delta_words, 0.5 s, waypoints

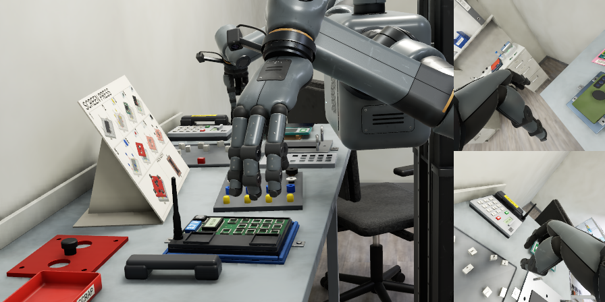R 3 323 2010, 2 100 4, 15 -4 99, 12, tips 17 26 123, 25 66 125, 6 44 75, -13 40 67. L 31 211 784, 1 100 -2, 41 1 91, 96, tips 17 13 122, 29 -106 123, 6 -107 125, -18 -107 121. Base. Camera 460, -1 23 97, 100 6 0

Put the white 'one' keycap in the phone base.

R left 2 down 85 away 1 tipaway 0t500501500i500500500m500500500r500500499 L right 0t500500500 B500500500
